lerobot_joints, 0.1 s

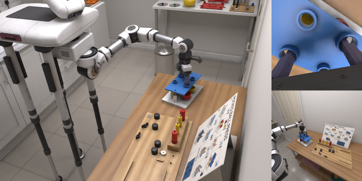R joints -71 105 90 91 75 89 -51, 740 225 111, 0 -1 -100, 51 -86 1, 88. Torso joints 606. Base. Camera 1005 -1051 967, -34 74 -58, 92 38 -6
{"j1.pos": -70.7, "j2.pos": 104.7, "j3.pos": 90.3, "j4.pos": 90.6, "j5.pos": 74.9, "j6.pos": 89.2, "j7.pos": -50.7, "grip.pos": 80, "t1.pos": 606.5, "forward.pos": 0.0, "left.pos": 0.0, "turn_left.pos": 0.0}

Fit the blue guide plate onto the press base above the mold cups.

{"j1.pos": -70.7, "j2.pos": 104.1, "j3.pos": 90.9, "j4.pos": 91.0, "j5.pos": 75.5, "j6.pos": 88.5, "j7.pos": -50.9, "grip.pos": 70, "t1.pos": 606.5, "forward.pos": -0.1, "left.pos": -0.1, "turn_left.pos": 0.0}
